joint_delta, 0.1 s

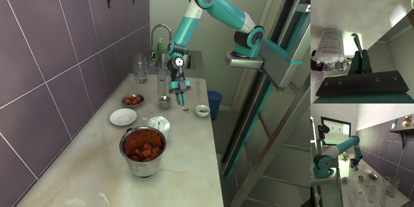R joints -31 54 109 -36 14 99, 517 247 149, -30 49 -82, -85 -52 0, 5. Torso joints 901. Camera 471 876 568, 23 -79 -57, -96 -27 -1

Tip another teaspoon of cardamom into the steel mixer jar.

R462496414503542602495
